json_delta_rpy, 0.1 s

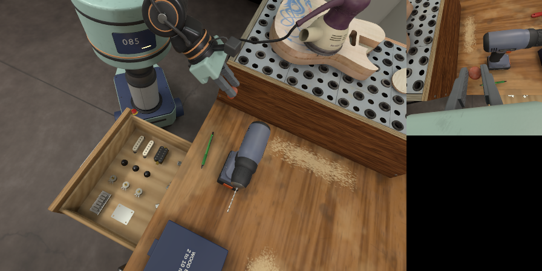R 568 179 414, 46 59 -67, 79 -61 0, 22. Camera 820 -45 814, -37 24 -90, 34 93 11

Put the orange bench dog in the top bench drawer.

{"arm": {"position": {"x": 1.9, "y": -22.9, "z": -11.1}, "rotation": {"roll": 0.4, "pitch": -0.2, "yaw": -2.0}, "grip": 0.00}}
